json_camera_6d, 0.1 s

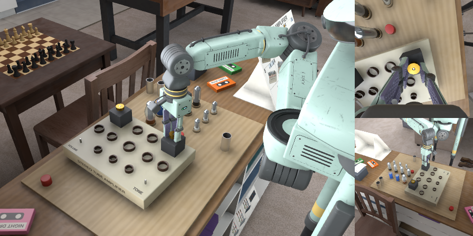R -10 45 984, -4 78 63, 59 52 -62, 25. Base. Camera 785, 4 -78 -62
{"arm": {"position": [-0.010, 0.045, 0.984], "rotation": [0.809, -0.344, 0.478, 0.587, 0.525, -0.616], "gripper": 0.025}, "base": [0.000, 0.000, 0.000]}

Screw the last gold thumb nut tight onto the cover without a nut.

{"arm": {"position": [-0.011, 0.045, 0.983], "rotation": [0.822, -0.332, 0.463, 0.568, 0.533, -0.627], "gripper": 0.015}, "base": [0.000, 0.000, 0.000]}
